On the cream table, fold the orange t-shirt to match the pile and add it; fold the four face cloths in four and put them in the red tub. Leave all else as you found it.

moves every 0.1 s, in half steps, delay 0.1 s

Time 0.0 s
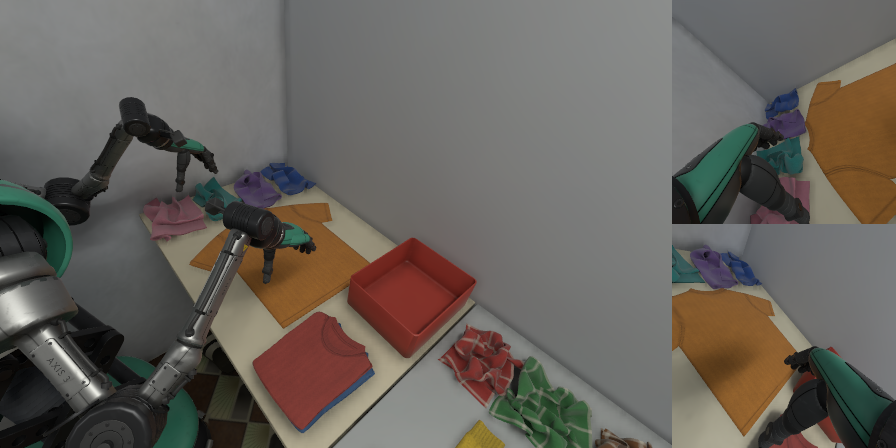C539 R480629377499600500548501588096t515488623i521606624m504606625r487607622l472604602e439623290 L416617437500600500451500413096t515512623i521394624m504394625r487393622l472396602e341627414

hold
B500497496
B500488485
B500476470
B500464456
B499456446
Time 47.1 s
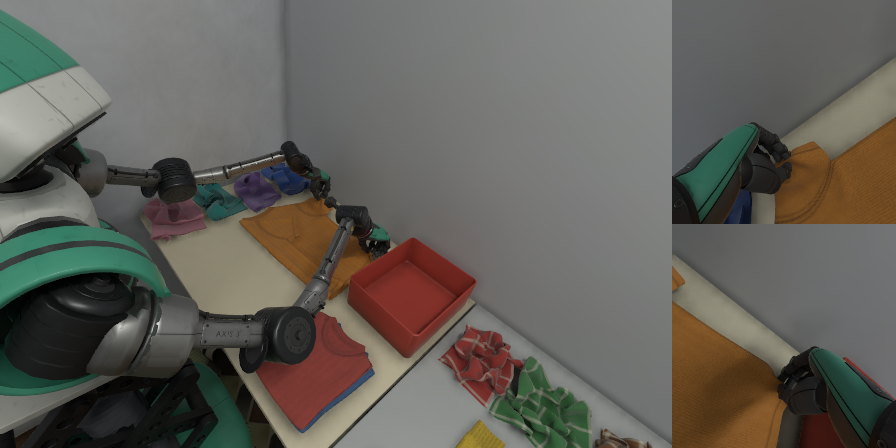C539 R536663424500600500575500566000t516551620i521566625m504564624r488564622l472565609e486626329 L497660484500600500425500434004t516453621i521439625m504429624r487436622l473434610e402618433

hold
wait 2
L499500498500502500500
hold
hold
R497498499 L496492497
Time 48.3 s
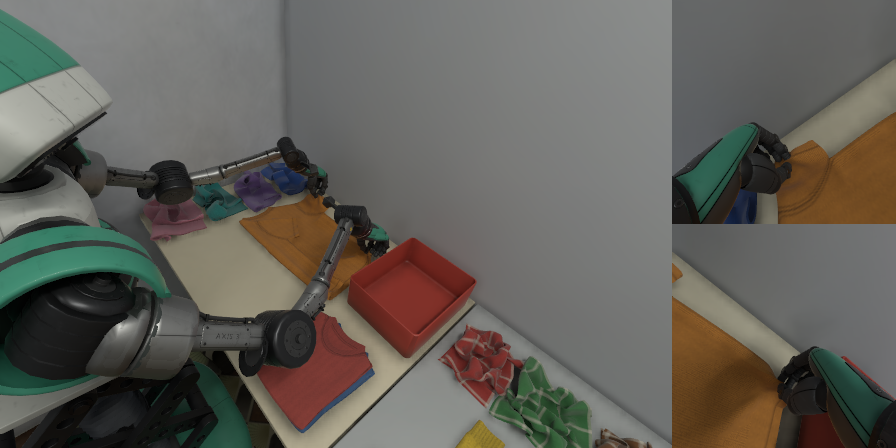C539 R534662423500600500574500567000t516551620i521566625m504564624r488564622l472565609e487627327 L494654481500600500426500433004t516453621i521439625m504429624r487436622l473434610e397622434

R489496487500498500500 L469472473498498501500
R487496488 L471478472
R490496489 L470484470
R488496490 L468486471
R487496488 L468488471
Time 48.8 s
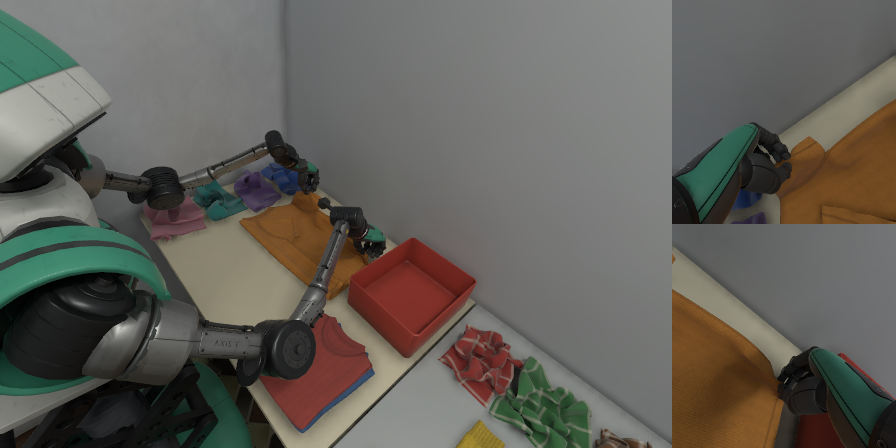C539 R531661420500600500573500568000t516551620i521566625m504564624r488564622l472565609e487628323 L486648474500600500427500432004t516453621i521439625m504429624r487436622l473434610e389628435

R487498488 L467492470
R489500487 L466500468
R490502489 L463506467
R490504489 L463514467
R488504490 L463518467
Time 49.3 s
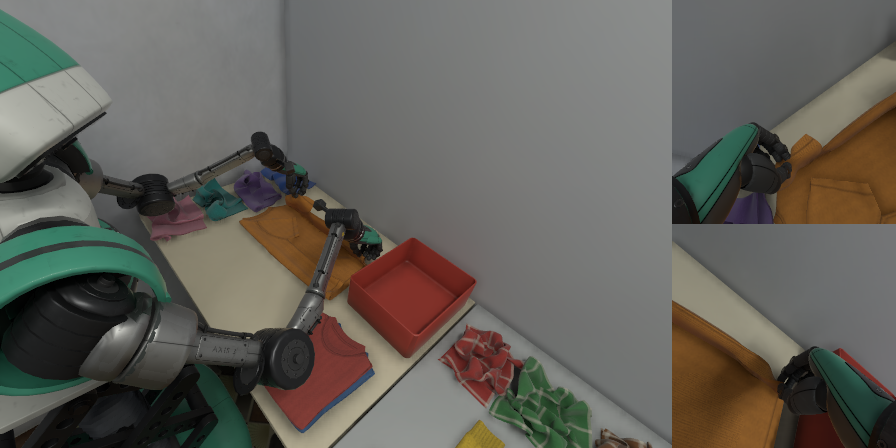C539 R528661417500600500573500568000t516551620i521566625m504564624r488564622l472565609e486630320 L477648466500600500427500432004t516453621i521439625m504429624r487436622l473434610e381634433

R488504490 L466522468e460520495
R491506491 L468524471
R492508493 L472526476
R492508493 L476528478
R493506495 L479528479500500500500
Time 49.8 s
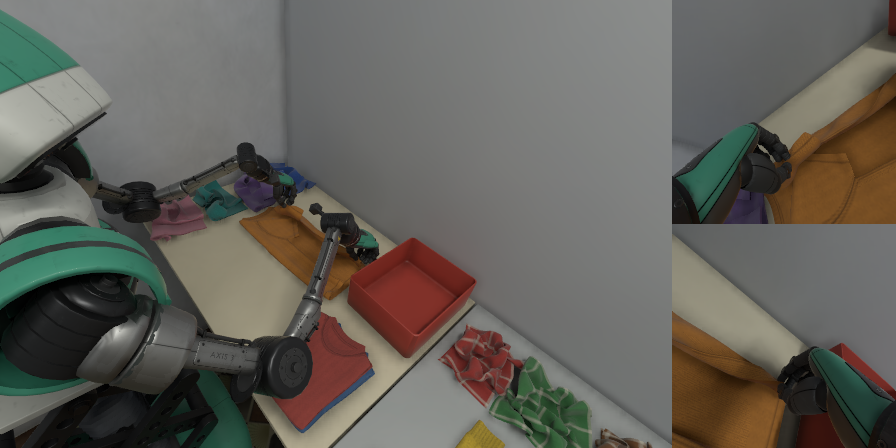C539 R526663415500600500573500568000t516551620i521566625m504564624r488564622l472565609e486632317 L469654459500600500427500432004t516453621i521439625m504429624r487436622l473434610e372638431

R495506494 L479530481
R495506494 L482530482
R495508494 L483528484
R496506497 L487522488
R497504499 L492514493
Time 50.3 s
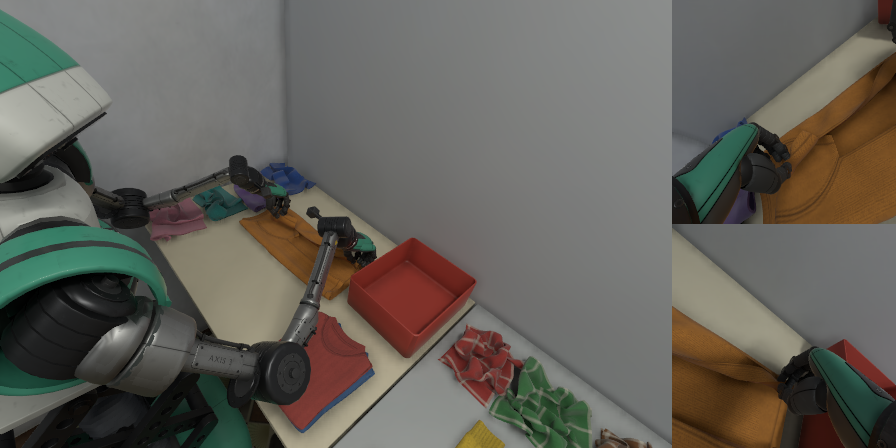C539 R525665413500600500573500568000t516551620i521566625m504564624r488564622l472565609e485633316 L464661455500600500427500432004t516453621i521439625m504429624r487436622l473434610e366642428

hold
L499502498
hold
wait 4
R499500498 L500504500
R499504498 L503508501
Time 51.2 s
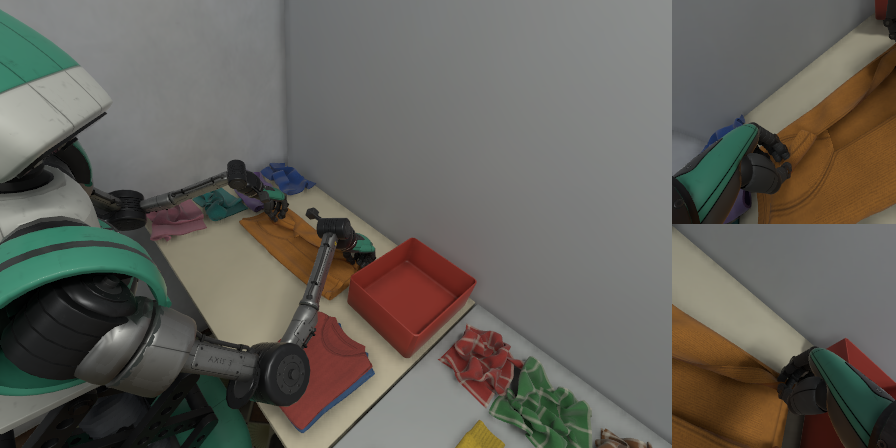C539 R524665413500600500573500568000t516551620i521566625m504564624r488564622l472565609e485633316 L464663454500600500427500432004t516453621i521439625m504429624r487436622l473434610e365642428

L503508501501500502500
R501504497 L503504501
L500502500
R498500496i500495499
R496498497t500499500m500498500r500499500
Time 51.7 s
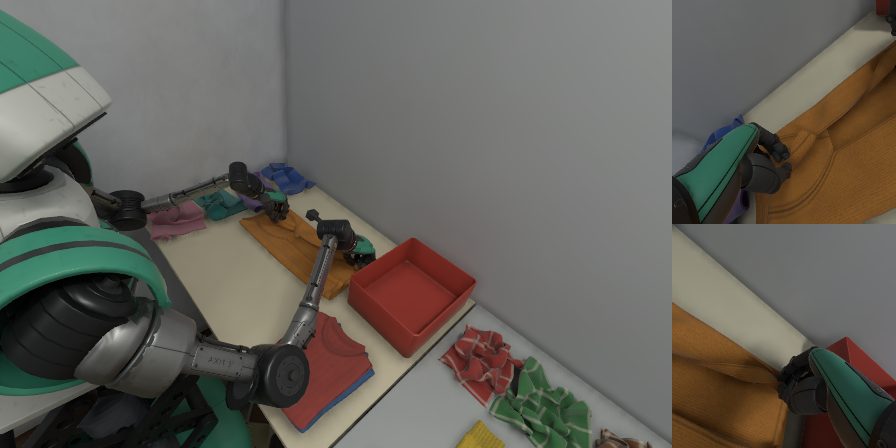C539 R524666413500600500573500568000t516551620i521566625m504564624r488564622l472565609e485633315 L464664454499600500427499432004t516453621i521439625m504429624r487436622l473434610e366642428

R496498497t499487503i500497500m500499501r500501500l500501500 Lt501494498
R496500497t499479504i500499501m500501501r500502500l500502500 Lt500500499i500504499m500501500
R496500497t499481504i500500501m500501501r500501500l500501500 Lt499511502i500499500m500504501r500499500l500499500
Rt500485502i500504501m500505501r500504500l500505500 L500498500t499521503i500493500m500502501r500495500l500495500
R497498499t500495500i500501500m500501500r500501500l500501500 Lt499518503i500494501m500504501r500498500l500498500
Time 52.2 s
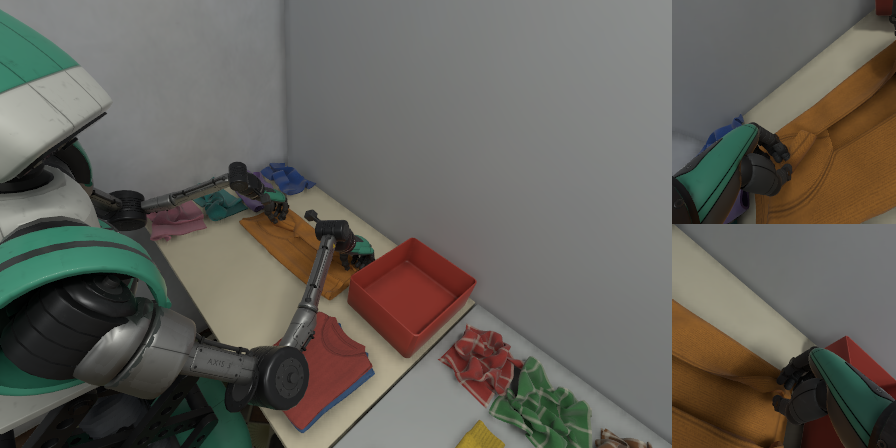C539 R524666412500600500573500568020t515530625i521565626m504565625r488565622l472567609e485633314 L464664454499600500427499432013t515462623i521438625m504432625r487435622l473432610e366642428

R497498499t500495500i500504500m500504500r500504500l500504500 Lt500514502i500492501m500498500r500495500l500495500
R499496498t500499500i500501500m500501500r500501500l500501500 L500498500t500505500i500497500m500499500r500498500l500498500
R503492501499500503500t500497500i500502500m500502500r500502500l500502500 L505494502498500501500t500503500i500498500m500498500r500497500
R507486505496500504500t500499500 L510490506496500504500t500501500i500501500r501500500
R511482508493500508500 L516486510495500507500t500500501r500501500
